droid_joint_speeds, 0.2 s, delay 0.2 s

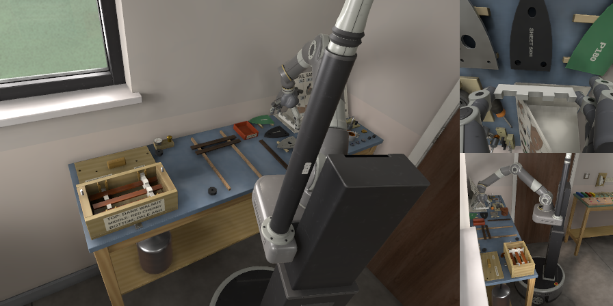R joints 10 48 5 81 -40 54 -27, 730 -142 73, 11 -25 -96, 92 39 0, 132, tips 0 -80 176, 30 97 176, 0 75 179, -30 103 173. Torso joints 820. Base. Camera -500 416 866, 75 -17 -63, -13 -99 11

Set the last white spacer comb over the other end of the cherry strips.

[-0.21, -0.22, -0.03, 0.43, 0.00, -0.17, 0.34, 0.23, 0.000, 0.000, 0.000, 0.000, 0.000, 0.000, 0.000, 0.000, 0.000, 0.000, 0.007, -0.006, 0.000, 0.000, 0.000, 0.00]
